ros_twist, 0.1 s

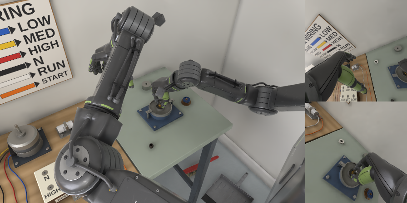R 529 -159 59, 0 0 -100, 99 -14 0, 3, tips 15 33 124, 16 58 126, 6 45 65, -10 42 57, -22 41 53. L 578 -6 260, 0 0 -100, -100 0 0, 96, tips 15 12 123, 21 -106 124, 4 -106 125, -13 -107 122, -28 -104 102. Base. Camera 152 336 693, 45 -54 -71, -76 -65 0

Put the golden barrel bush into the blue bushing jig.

right_twist: {linear: {x: -0.002, y: 0.001, z: 0.004}, angular: {x: 0.00, y: 0.00, z: 0.00}}
right_gripper: {position: 0.003}
right_thumb: {thumb_x: 0.000, thumb_y: -0.031, thumb_z: 0.005}
right_index: {index_x: 0.000, index_y: 0.030, index_z: 0.005}
right_middle: {middle_x: 0.000, middle_y: 0.000, middle_z: 0.000}
right_ring: {ring_x: 0.000, ring_y: 0.000, ring_z: 0.000}
right_little: {little_x: 0.000, little_y: 0.000, little_z: 0.000}
left_twist: {linear: {x: 0.000, y: 0.000, z: 0.000}, angular: {x: 0.00, y: 0.00, z: 0.00}}
left_gripper: {position: 0.096}
left_thumb: {thumb_x: 0.000, thumb_y: 0.000, thumb_z: 0.000}
left_index: {index_x: 0.000, index_y: 0.000, index_z: 0.000}
left_middle: {middle_x: 0.000, middle_y: 0.000, middle_z: 0.000}
left_ring: {ring_x: 0.000, ring_y: 0.000, ring_z: 0.000}
left_little: {little_x: 0.000, little_y: 0.000, little_z: 0.000}
cmd_vel: {linear: {x: 0.000, y: 0.000}, angular: {z: 0.00}}
